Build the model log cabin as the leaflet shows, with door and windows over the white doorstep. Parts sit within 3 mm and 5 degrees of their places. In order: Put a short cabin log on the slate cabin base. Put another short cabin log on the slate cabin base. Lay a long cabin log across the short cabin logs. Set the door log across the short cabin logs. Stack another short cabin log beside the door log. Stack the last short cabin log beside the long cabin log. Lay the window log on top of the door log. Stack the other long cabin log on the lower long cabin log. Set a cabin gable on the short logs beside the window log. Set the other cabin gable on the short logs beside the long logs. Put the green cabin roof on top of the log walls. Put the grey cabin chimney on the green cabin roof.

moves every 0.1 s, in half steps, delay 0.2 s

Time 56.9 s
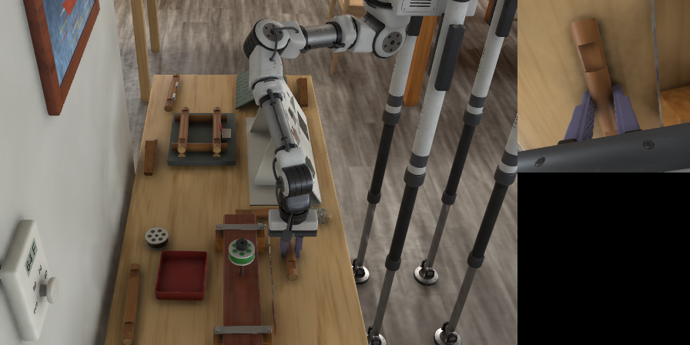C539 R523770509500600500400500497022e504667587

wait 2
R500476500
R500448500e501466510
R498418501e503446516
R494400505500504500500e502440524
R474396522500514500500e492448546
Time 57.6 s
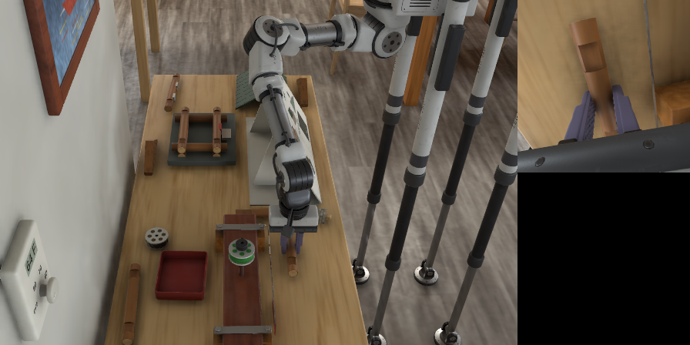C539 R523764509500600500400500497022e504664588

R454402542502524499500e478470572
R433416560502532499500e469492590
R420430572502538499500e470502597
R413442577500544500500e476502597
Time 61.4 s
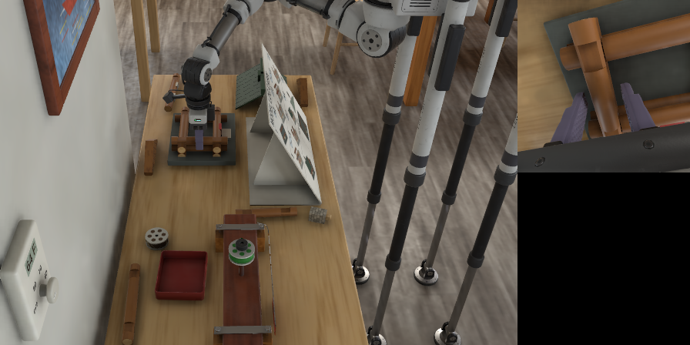C539 R460759607500600500495500600042e507664676

R504440486
R507438468e498464483
R513456436e484472461
R522480407500498500503e470490441
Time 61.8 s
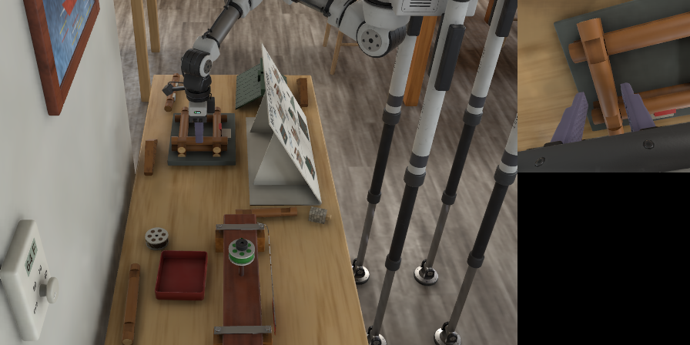C539 R461749604500600500495500600042e508658676

R528502389e462504425
R530512382e460512413
R530516379500498500500e463516408
R530512379e467518404
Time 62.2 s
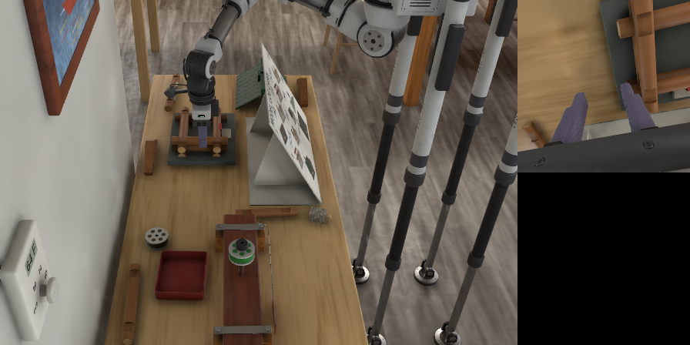C539 R466745584500600500495500600044e501658660

R530508379e475514403
R533504379e481514398
R541498385500498500500e489510404
R553494393e495508412
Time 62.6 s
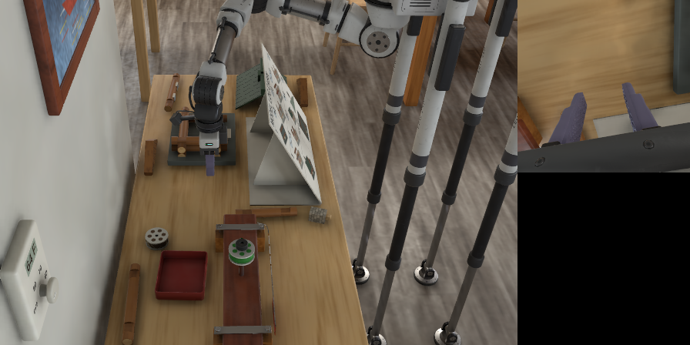C539 R473748557500600500494500600045e495661638

R579492414500498500500e502494429
R601490437e505488448
R608488463498498501500e507482468
R604490479e507478478
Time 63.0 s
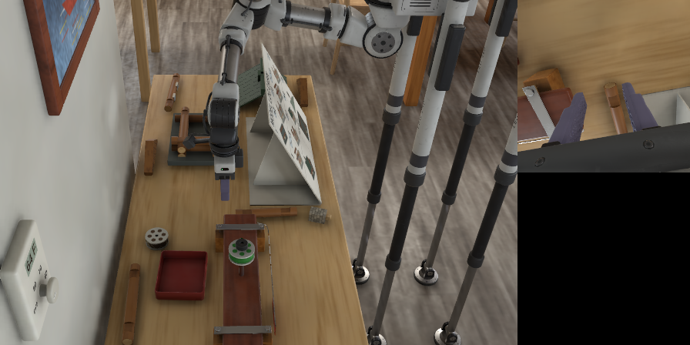C539 R488747536500600501492499600045e495661622

R583494492e505484485
R557496499e503490492
R527498501
R508498501
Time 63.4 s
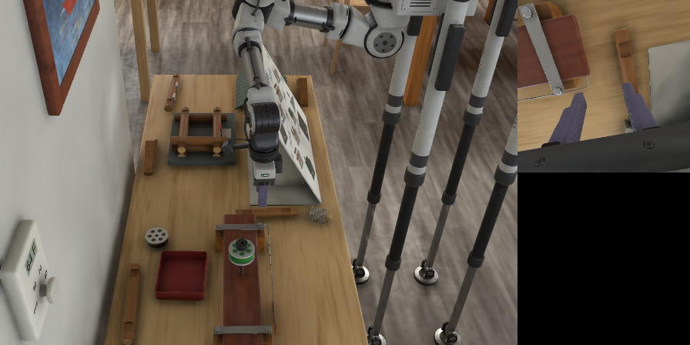C539 R508745533499600500492500600045e496657618

hold
hold
R481508509
R462514517
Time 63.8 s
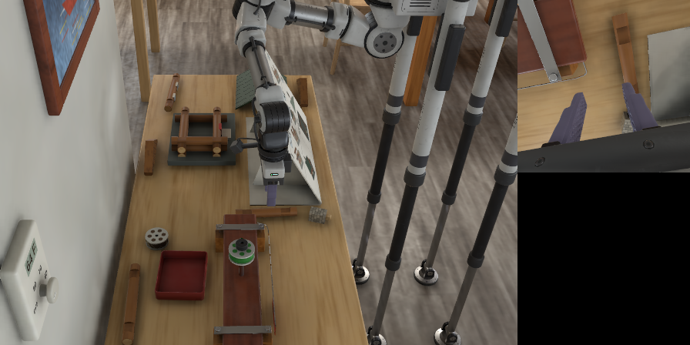C539 R510744533500600500492500600045e496657618

R446522526500498497500
R437528531e494518529
R438534529e495514525
R447536524e494522518
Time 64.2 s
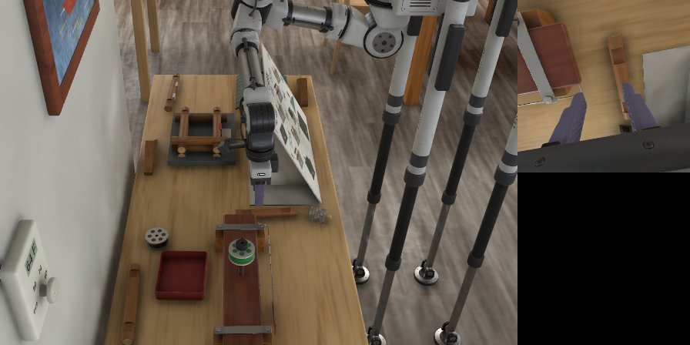C539 R499749538501600500491500600045e495660624

R462540517e495524512
R475542511
R487542506
R497540503
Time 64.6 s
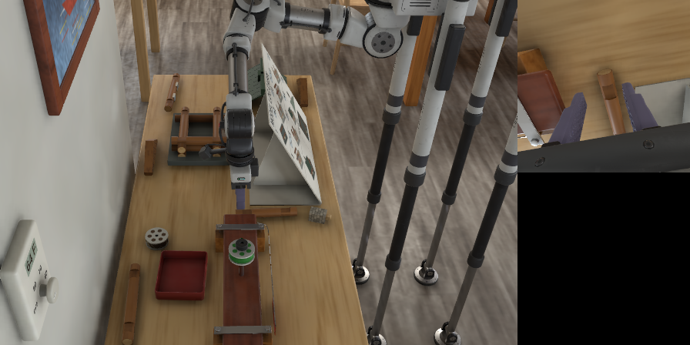C539 R490758542501600500491500600045e494665626

R500540500
R500536500
R500530500
R500522500498500501460
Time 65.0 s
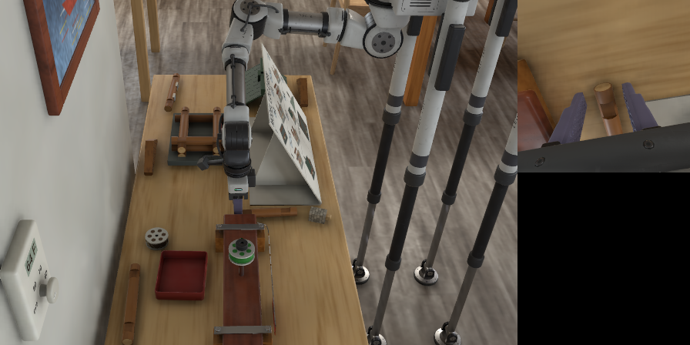C539 R490766542501600500491500600045e493671626

R502514499498500501460e500498494
R500508500500500500460e500496494
R500502500e500500497
Re500502500
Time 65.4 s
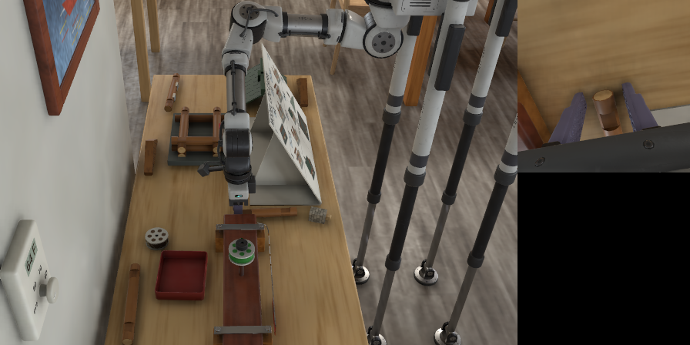C539 R490770542501600500491500600045e493672625

R500500500500500500466
hold
hold
hold
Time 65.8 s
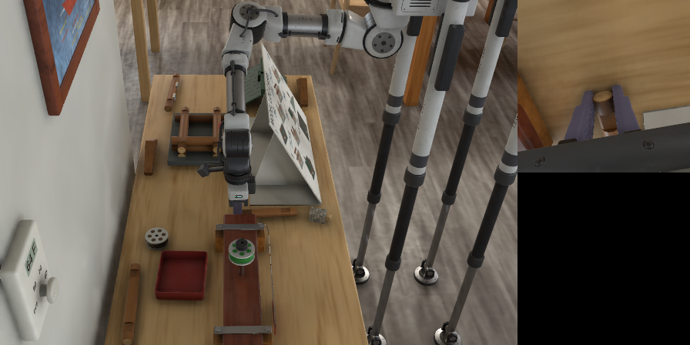C539 R490770542501600500491500600022e493672625

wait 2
R494476502
R484450503
R461426510
R436412515e505456522
R420408521500502500500
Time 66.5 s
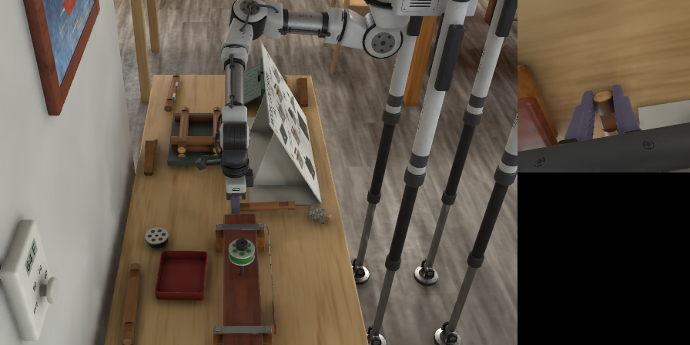C539 R486760543501600500491500600022e493668628

R414412529
R418426555
R426440582e510470557
R440460605500502500500e516470576
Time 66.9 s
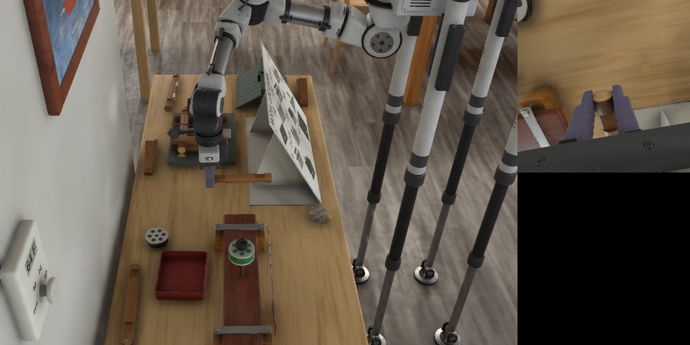C539 R470743548501600500492500600022e494662632

R454476619e520482591
R469490627e524490595
R478500630e530490593
R480508630502502499500e535494589
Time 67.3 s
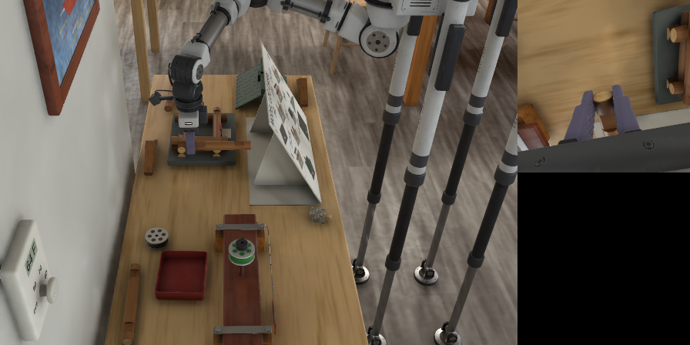C539 R458735572500600499492501600022e497657648

R482512629e538502586
R479516629500502500500e538504578
R475520627
R471526625
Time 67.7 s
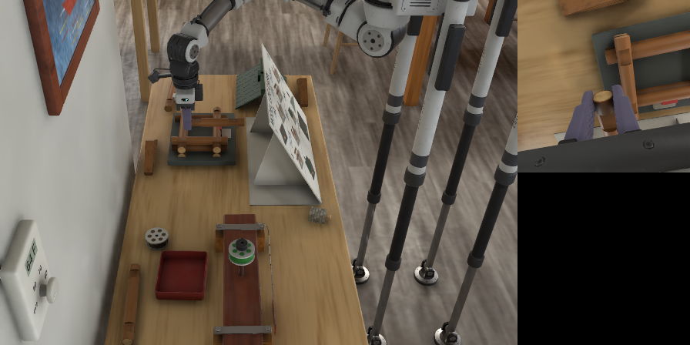C539 R452738603501600499493501600022e507656673

R465530622503502500500e530520550
R462534615e521522537
R464534602e518524530
R471530580e509526519
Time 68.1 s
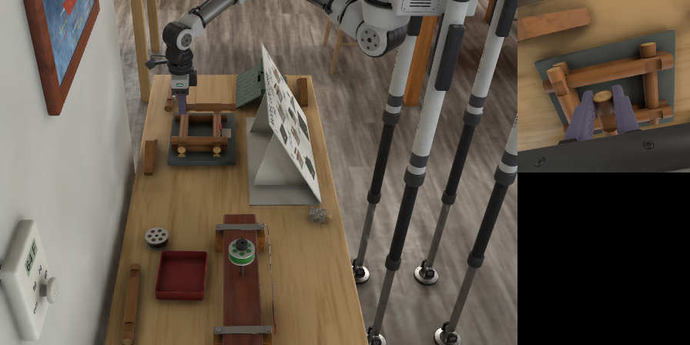C539 R445744630501600500494500600022e514661684

R478522554e504520510
R489512528e501510504
R497504508e501502502
Re499500498
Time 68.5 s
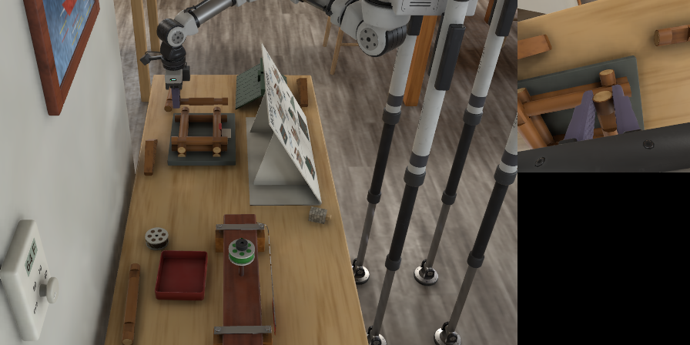C539 R440749643501600500494500600022e515665688

hold
R500502500
R498518501498502501500
R497534503498504501500
R497536503
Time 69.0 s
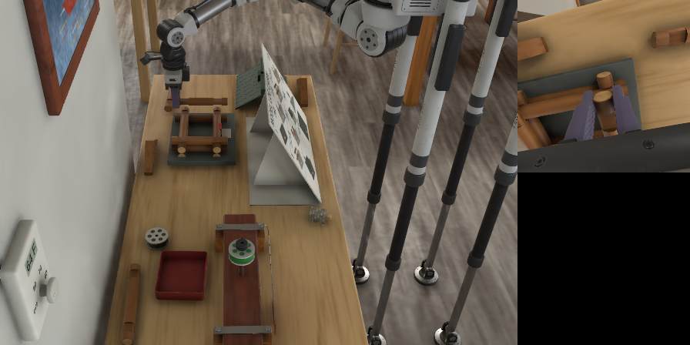C539 R440751643500600500495500600022e515666688

R498528501
R500524500e499508498
R500520500500500500520e499506498
R500512500e499502498
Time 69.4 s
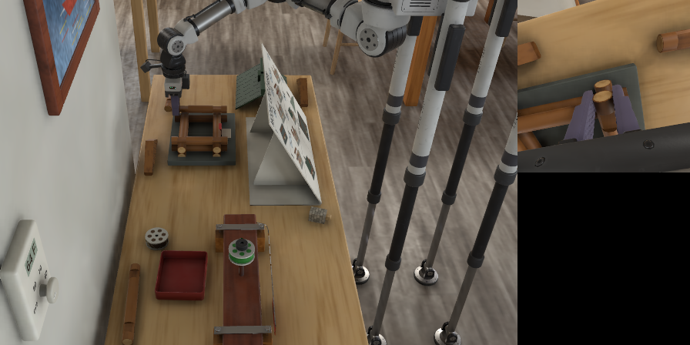C539 R440758643500600500496500600022e514670687

R500502500
hold
hold
hold
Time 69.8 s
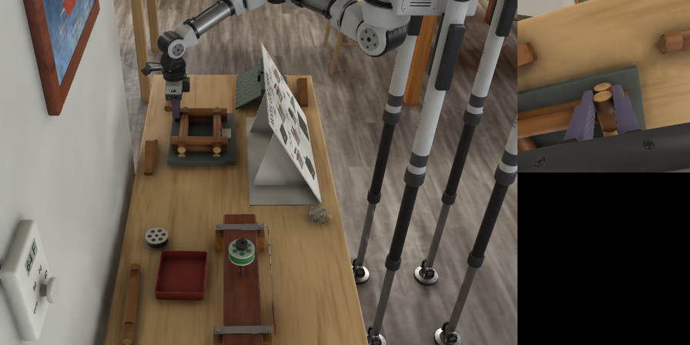C539 R439759643500600500496500600035e514670687

hold
hold
R500478500
R500456503
R497440515500490500500
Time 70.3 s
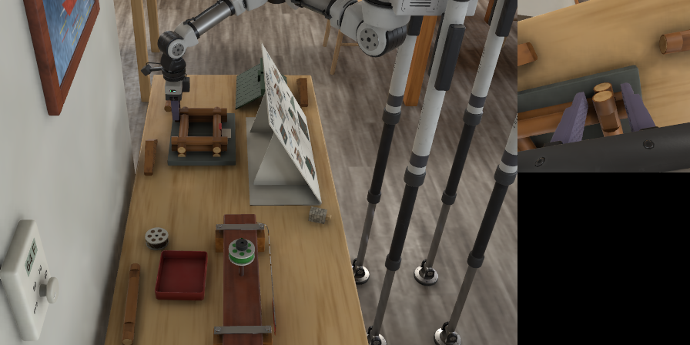C539 R439757643500600500496500600042e514669687

R496438532500476500500e516472513
R490448556498462501500e521478519
R487464574500448500503e520494520
R485476584500442500500e517506520
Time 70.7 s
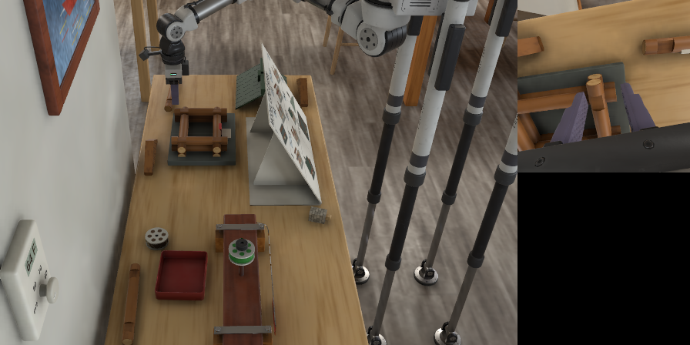C539 R438745650500600500480500598042e518664690

R488486587500440500500e517510520
R488490587500440500500e518512518
R491494587500440500500e513516515
R491498587501440502500e512516514
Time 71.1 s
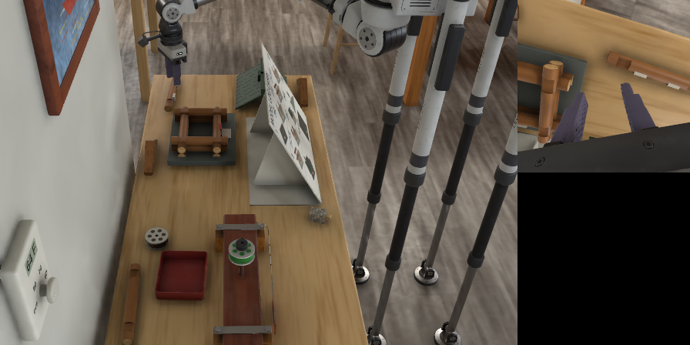C539 R436741667500600499444501583045e521665694

R492500589501440502500e509514511
R492500589501440502500e507516508
R492500586501440502500e501520504
R490500580501442502500e496518498
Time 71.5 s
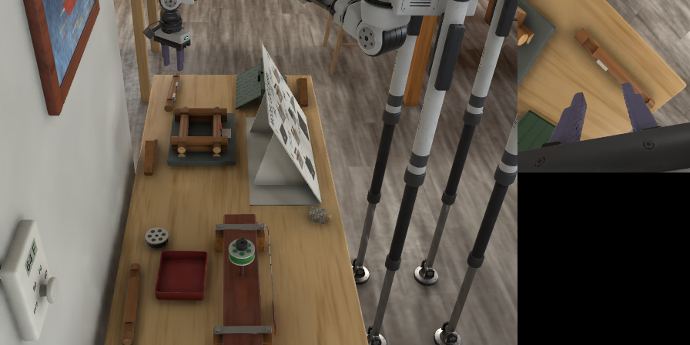C539 R433740688500600499411501545045e523669697

R489500573501448502500e485514492
R490498556500460500500
R492498536500472500500
R496500517503486500500
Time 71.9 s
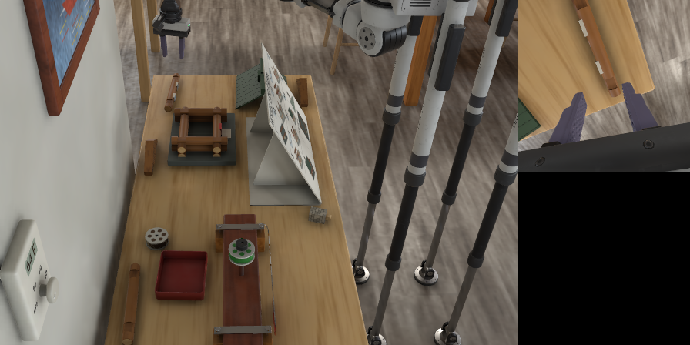C539 R431740703500600499401500511045e522672696

R498500504
hold
hold
R501522489
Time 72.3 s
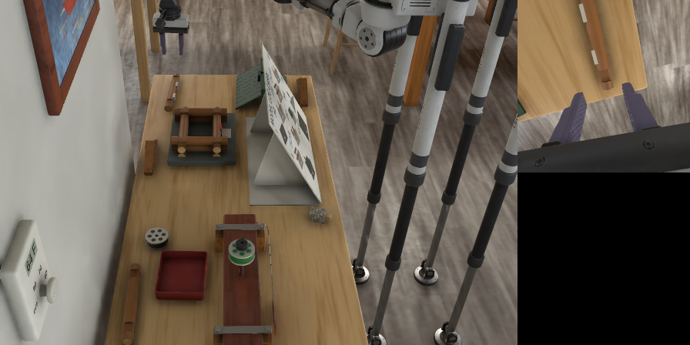C539 R430740706500600500400500502045e520674695

R500548476
R498570467
R498582464e495532497
R499586469
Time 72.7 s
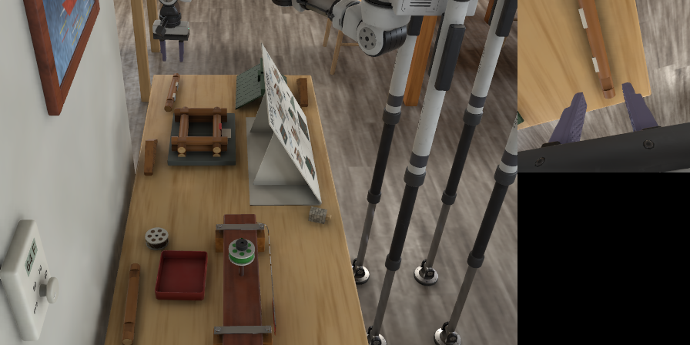C539 R431747703500600500400500502045e521676695

R500580479
R500564487
R500546494500500500460
R500526500500500500460
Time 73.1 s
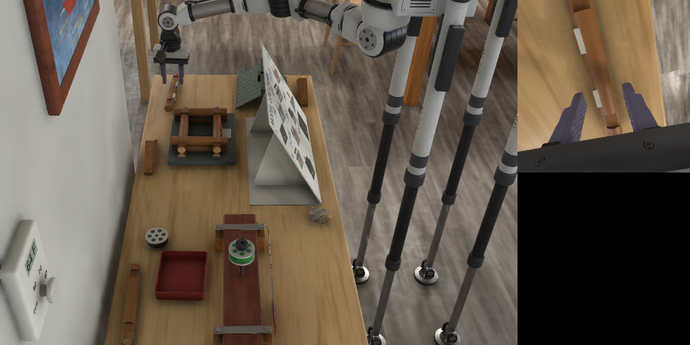C539 R431765697500600500400500502045e519684694

R500510500500500500460
R500502500
R500500500500500500460
hold
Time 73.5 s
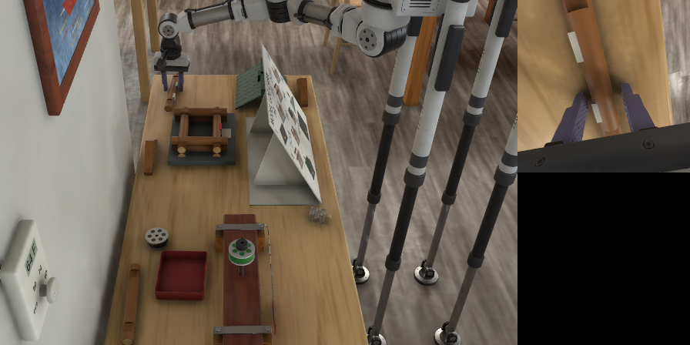C539 R430770696500600500400500502027e518688692

hold
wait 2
R503478497
R506454492e512464514
R519428476e525444526
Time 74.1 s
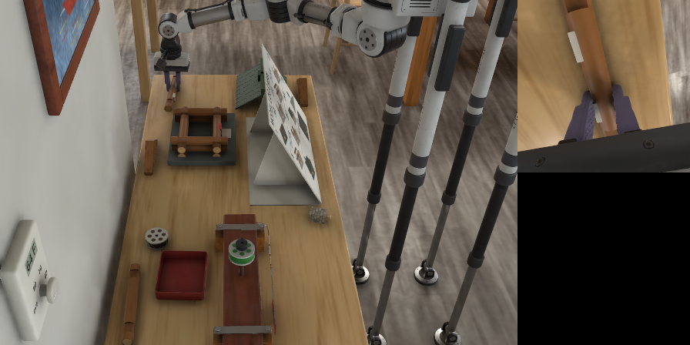C539 R430770696500600500400500502022e518688692

R534416457500498500500
R549418437
R560430419499498498500e546442532
R565452407499496498500e539452524
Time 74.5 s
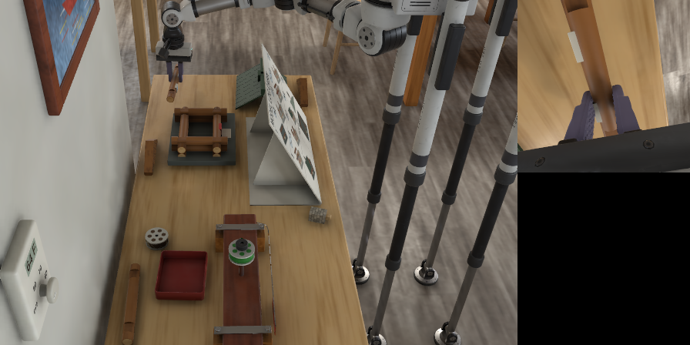C539 R436754689500600500400500502022e526675700

R566470398e529462515
R566484393499498498500e517470507
R565494389499496498500e510478502
R563502390e500486497
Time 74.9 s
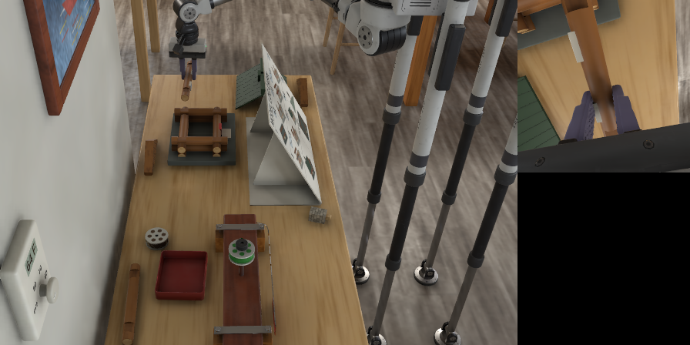C539 R450744669499600501400499500022e533666704

R561506390499498498500e489490491
R556506394499496498500e483490486
R550504402e476494481
R538504422e477498483
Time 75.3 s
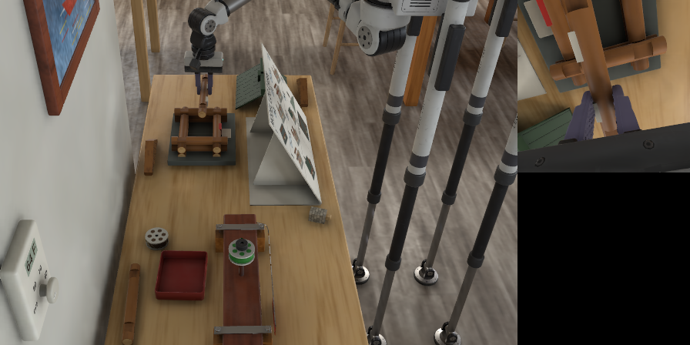C539 R464744646500600500400500497022e531663702

R525504447498498501500e483498486
R512502474
hold
hold
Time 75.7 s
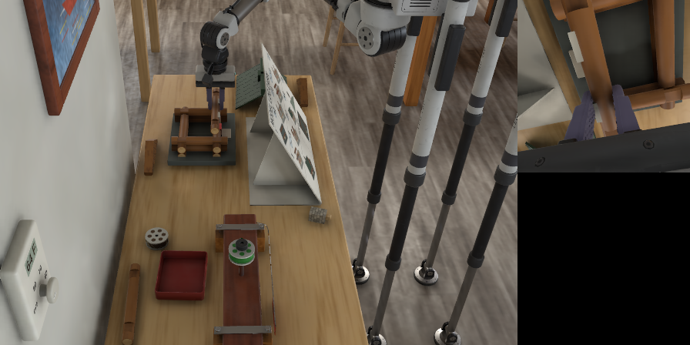C539 R471745632499600500400499496022e528662699

R500500500
R500504500
R500520506500500497500
R501536510
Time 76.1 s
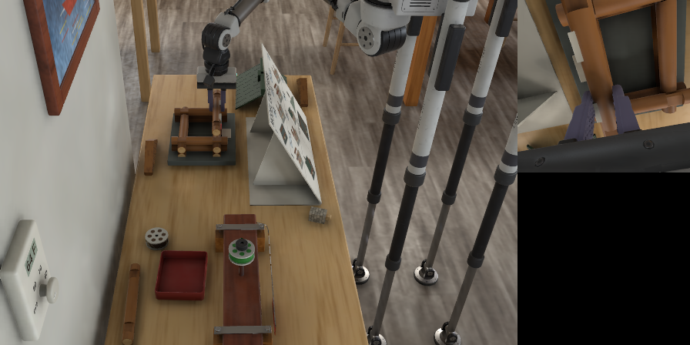C539 R471745631499600500400499496022e528662699

R499536508
R500528503
R500524500
R500522500500500500520
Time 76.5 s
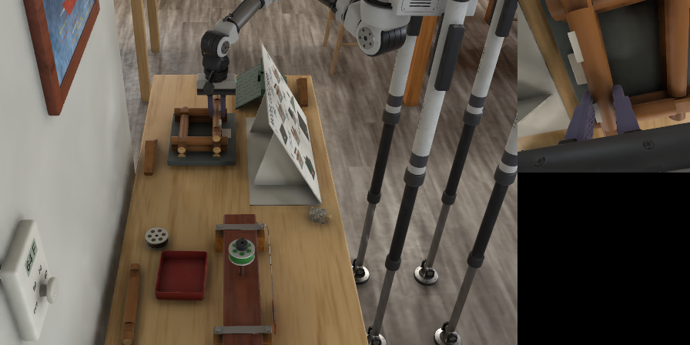C539 R471753632501600500400501496022e527667699

R500512500
hold
hold
hold
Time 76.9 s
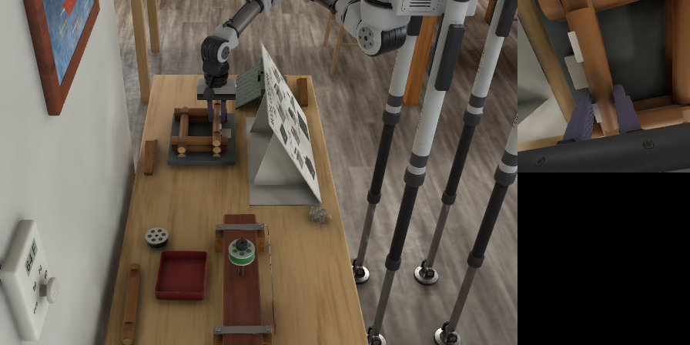C539 R471755632501600500400501496039e526669699

hold
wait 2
R500478497e502484499
R499456490e502470496
R499442462497500500500e490470485
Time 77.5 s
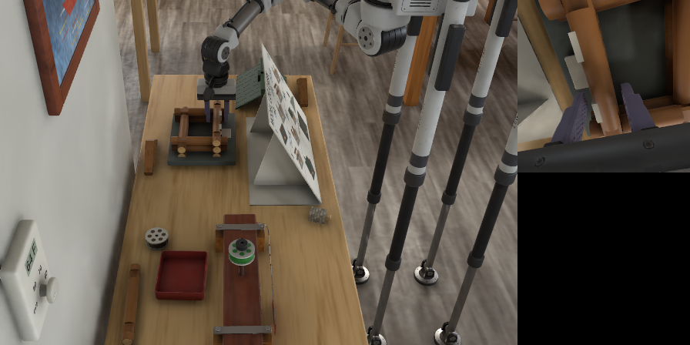C539 R471754632501600500400501496042e526667699

R497440429494500500500e474478473
R494448402492500499500e458484457
R494462386492500499503e447496448
R495472378492500499500e441504437
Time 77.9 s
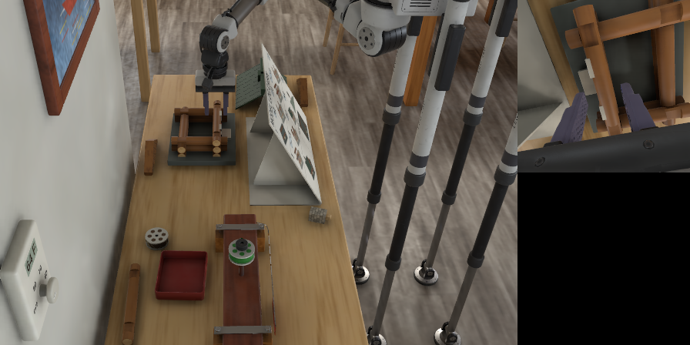C539 R471742618501600496400501496042e521662693

R495480375492500499500e440502428
R491484376490500501500e443504422
R488486376490500501500e448508421
R484488377490500501500e450512414
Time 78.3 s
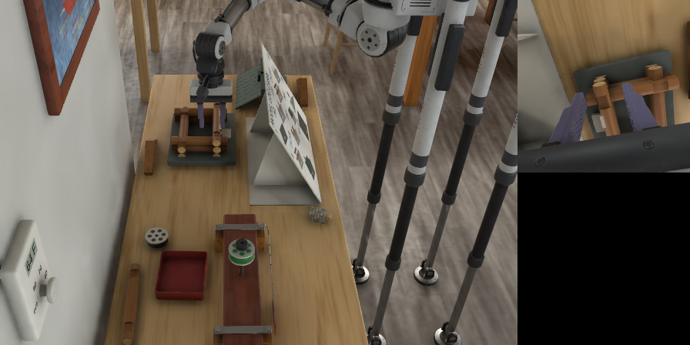C539 R470737591501599490400501496045e508662678

R481490377490500501500e454514410
R478490376490500501500e460516408
R479488378490498501500e466514405
R482484378490498501500e473508404
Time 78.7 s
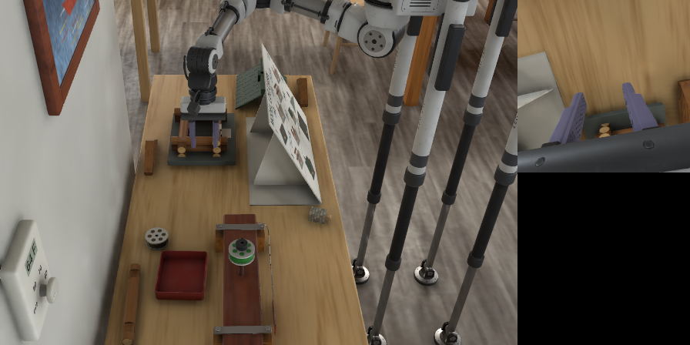C539 R466734564501599483400501496045e498665658

R483482380490500501500
R484482384493500501500
R486484395493500501500e491508407
R490486418493500501500e499500435
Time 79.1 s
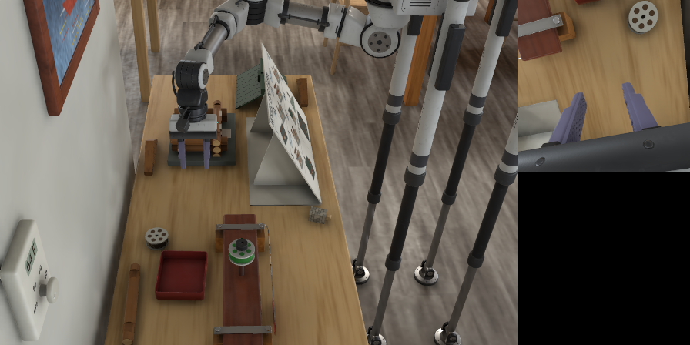C539 R463731538502597477400501495045e493668636

R494490447
R496494474
R498498491498500501500
hold
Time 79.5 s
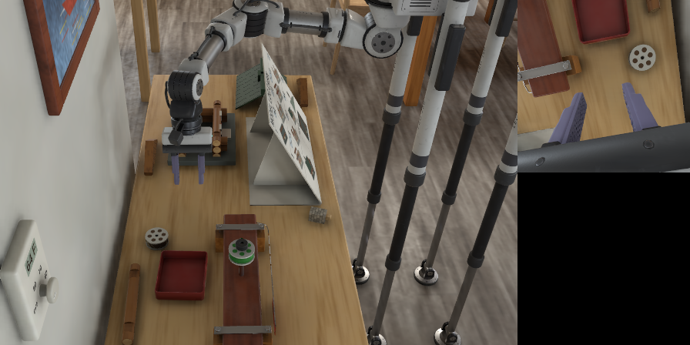C539 R462728525502597475400501495045e493668625

hold
hold
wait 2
R500500503
hold
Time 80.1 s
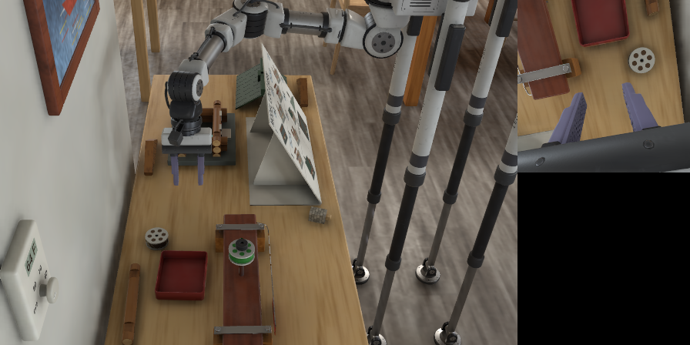C539 R461728525501597474400500495045e493668625

hold
hold
hold
B500504500
B500510500
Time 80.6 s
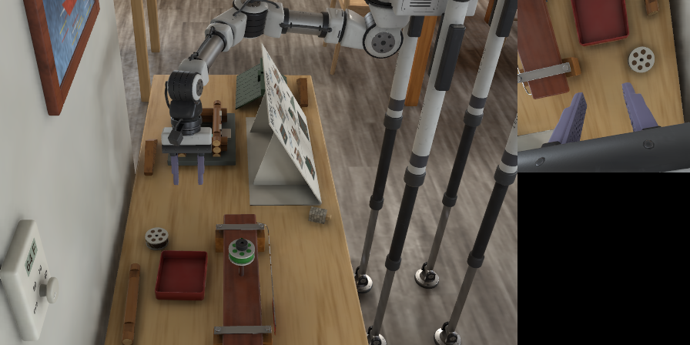C539 R461728525501597474400500495045e493668626

B501516500
B501521500
B501525500
B501528500
